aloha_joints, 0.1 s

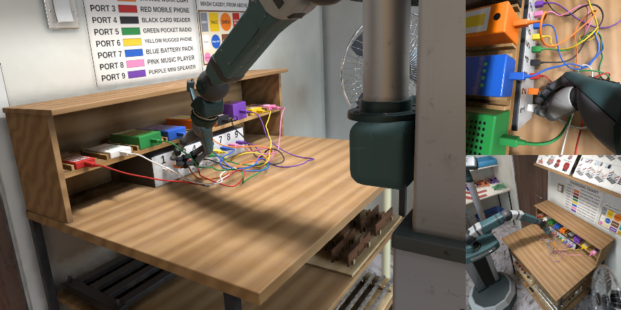R joints -82 68 59 24 120, 149 772 852, -42 73 -54, 68 -15 -72, 4, tips 15 37 124, 24 57 125, 7 56 125. Torso joints 645. Base. Camera -566 7 1117, 75 61 -25, 61 -79 -8
[-1.428, 1.181, 1.030, 0.411, 2.095, 0.04, 0.015, 0.037, 0.124, 0.024, 0.057, 0.125, 0.007, 0.056, 0.125, 0.645, 0.000, 0.000, 0.000]

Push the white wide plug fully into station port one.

[-1.431, 1.210, 0.996, 0.416, 2.099, 0.04, 0.015, 0.037, 0.124, 0.024, 0.057, 0.125, 0.007, 0.056, 0.125, 0.645, 0.000, 0.000, 0.000]
